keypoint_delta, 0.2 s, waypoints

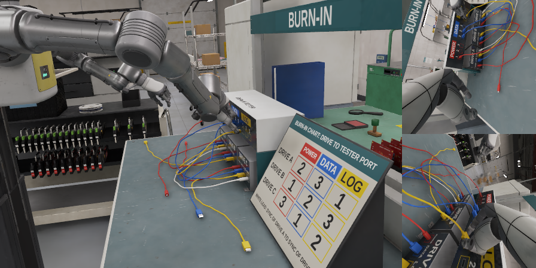R 97 338 1203, 58 81 12, -16 -3 99, 3, tips 16 37 134, 17 65 137, 7 49 68, -11 47 60. L -201 316 1656, 28 82 50, -88 0 48, 15, tips 15 -29 135, 16 -73 136, 7 -47 80, -11 -44 71. Base. Camera 523, -2 28 96, 100 7 0

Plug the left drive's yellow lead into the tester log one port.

R504500500499500504500500495t505515495i502485495m500500500r500500500 L500500500503500498496500502t500500500i500500500m500500500r500500499 B500500500
